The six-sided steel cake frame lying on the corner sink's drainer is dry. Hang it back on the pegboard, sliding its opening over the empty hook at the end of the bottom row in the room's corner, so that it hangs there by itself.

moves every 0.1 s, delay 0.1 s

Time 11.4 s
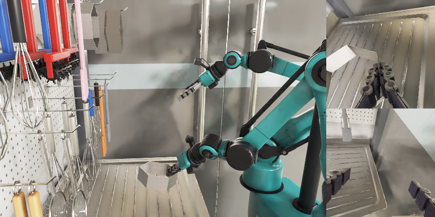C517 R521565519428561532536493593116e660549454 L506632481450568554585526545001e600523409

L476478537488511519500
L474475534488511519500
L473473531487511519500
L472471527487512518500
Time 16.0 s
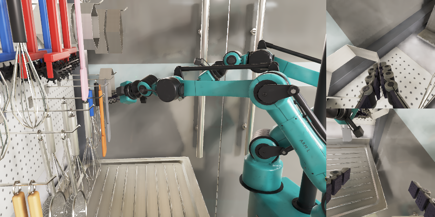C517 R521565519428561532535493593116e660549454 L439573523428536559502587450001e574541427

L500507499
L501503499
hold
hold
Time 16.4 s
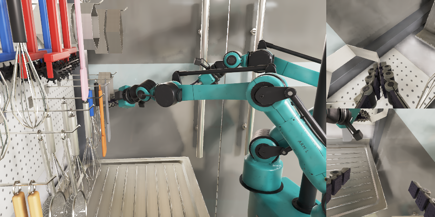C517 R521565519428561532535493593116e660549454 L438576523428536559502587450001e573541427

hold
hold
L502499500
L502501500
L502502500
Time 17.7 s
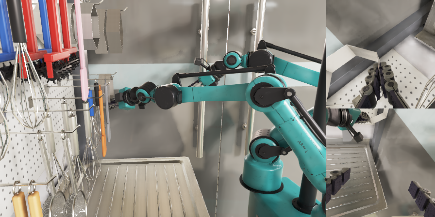C517 R521565519428561532535493593116e660549454 L438578523428536559502587451001e573541428

hold
hold
L502498499500500500530
hold
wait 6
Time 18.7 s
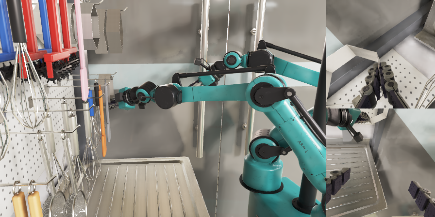C517 R521565519428561532535493593116e660549454 L438578523428536559502587451014e573541428

hold
hold
L503497498
L507496497
L515494494
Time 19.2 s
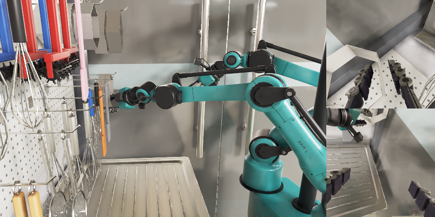C517 R521565519428561532535493593116e660549454 L439577523428536559502587451036e574541427

L528491490
L540490485
L550490480
L554496479
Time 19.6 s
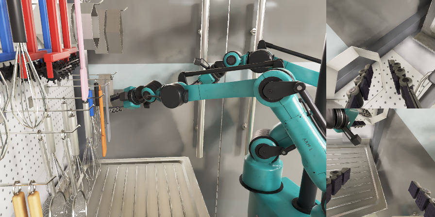C517 R521565520428561532535493593116e660549454 L447575520428535559502587451036e583533422

L551506480
L543514484
L532515488
L521511492
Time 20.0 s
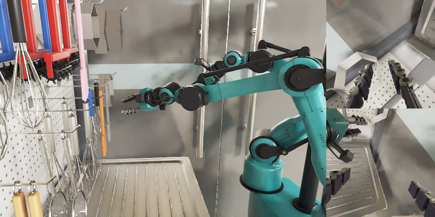C517 R521565519428561532535493593116e660549454 L463578513428535559502587451036e593527416

hold
hold
hold
hold
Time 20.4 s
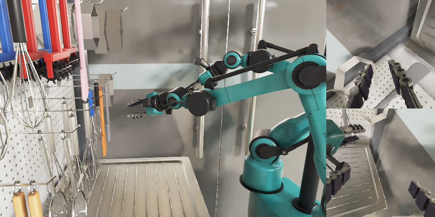C517 R521565519428561532535493593116e660549454 L466580512428536559502587451036e595526415

hold
hold
hold
hold
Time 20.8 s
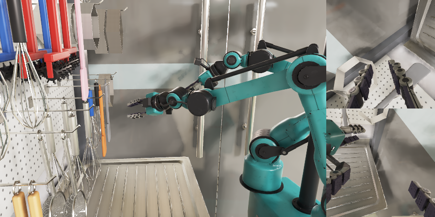C517 R521565519428561532535493593116e660549454 L466580512428536559502587451036e595526415

hold
hold
hold
hold
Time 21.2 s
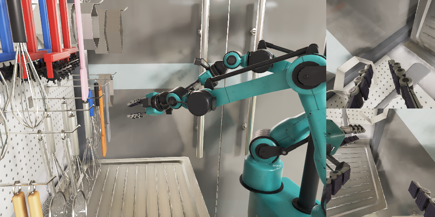C517 R521565519428561532535493593116e660549454 L466580512428536559502587451036e595526415

done
